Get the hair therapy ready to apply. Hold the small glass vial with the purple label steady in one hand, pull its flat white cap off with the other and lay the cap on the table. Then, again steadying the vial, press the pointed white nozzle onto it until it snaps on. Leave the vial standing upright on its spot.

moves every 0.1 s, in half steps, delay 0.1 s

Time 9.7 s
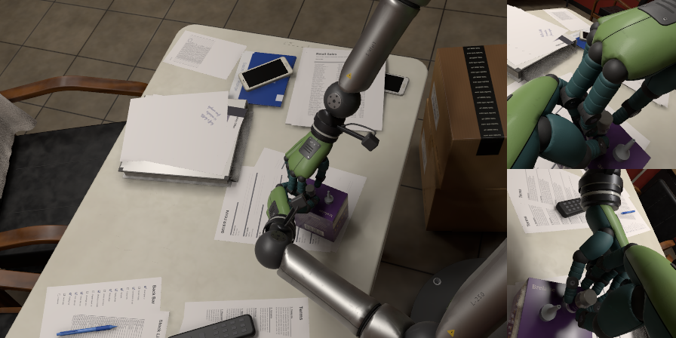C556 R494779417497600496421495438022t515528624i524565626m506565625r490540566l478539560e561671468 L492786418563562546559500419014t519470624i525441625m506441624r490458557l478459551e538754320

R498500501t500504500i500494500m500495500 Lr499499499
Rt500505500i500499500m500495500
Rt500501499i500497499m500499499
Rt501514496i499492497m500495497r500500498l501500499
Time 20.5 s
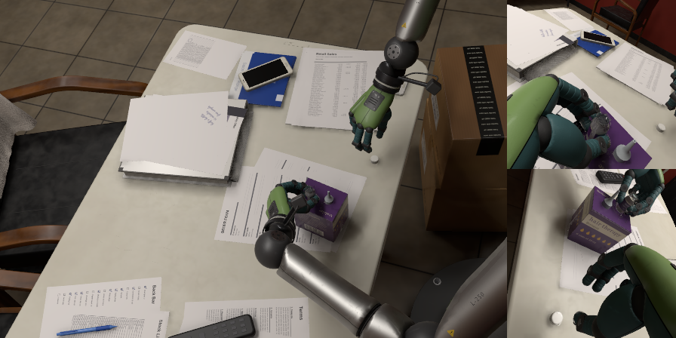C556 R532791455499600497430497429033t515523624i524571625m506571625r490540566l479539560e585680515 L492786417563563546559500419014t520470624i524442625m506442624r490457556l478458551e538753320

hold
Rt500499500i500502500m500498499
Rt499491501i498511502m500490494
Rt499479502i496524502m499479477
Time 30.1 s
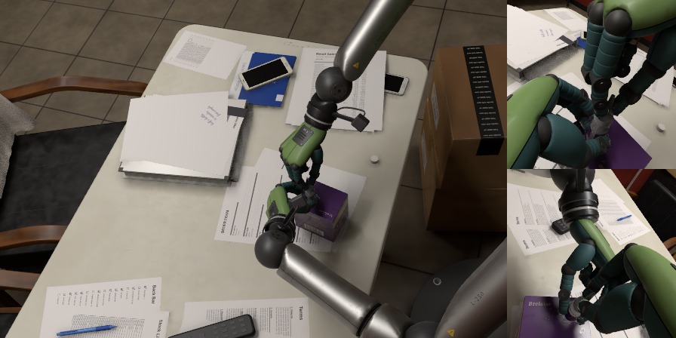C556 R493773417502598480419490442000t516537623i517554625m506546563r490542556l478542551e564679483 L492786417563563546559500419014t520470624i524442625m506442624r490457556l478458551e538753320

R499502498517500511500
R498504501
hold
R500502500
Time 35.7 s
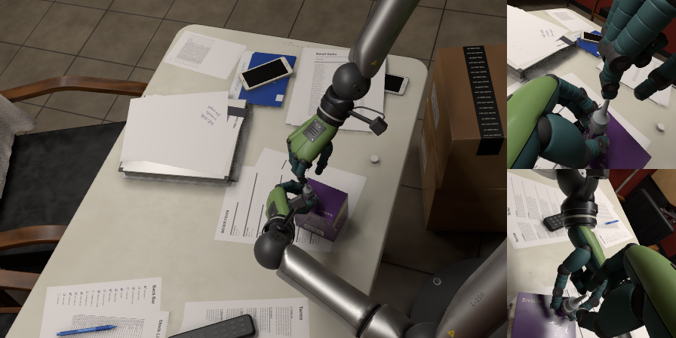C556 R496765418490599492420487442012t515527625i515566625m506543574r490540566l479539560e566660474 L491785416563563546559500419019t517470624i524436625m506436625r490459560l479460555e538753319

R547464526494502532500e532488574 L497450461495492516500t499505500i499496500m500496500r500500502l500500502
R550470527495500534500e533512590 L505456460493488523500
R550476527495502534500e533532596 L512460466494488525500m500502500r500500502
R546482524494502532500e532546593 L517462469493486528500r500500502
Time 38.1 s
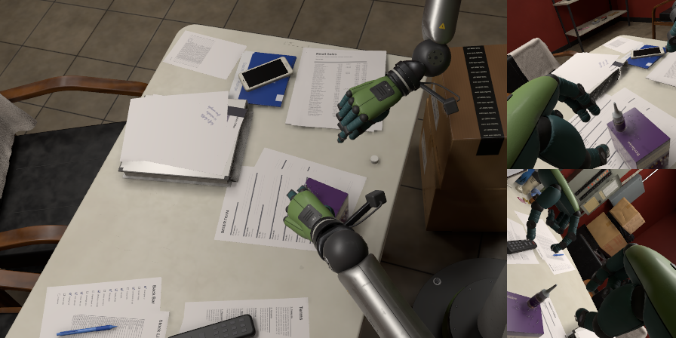C556 R516750429444582487435447446012t515527625i515566625m506543574r490540566l479539560e583670511 L496761395510588546571526435037t515479624i523427625m506428625r490459566l478461559e551726284

hold
hold
hold
hold
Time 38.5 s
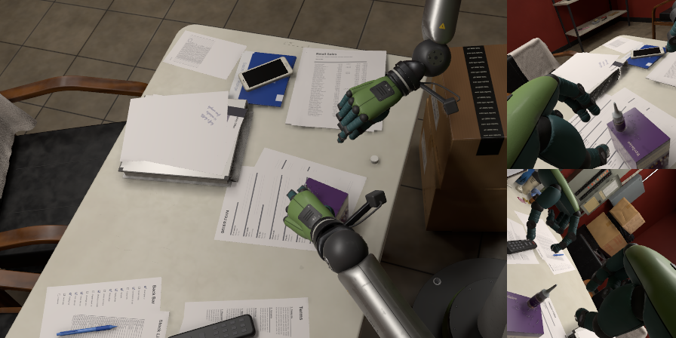C556 R516750429444582487435447446012t515527625i515566625m506543574r490540566l479539560e583670511 L496761395510588546571526435037t515479624i523427625m506428625r490459566l478461559e551726284

done
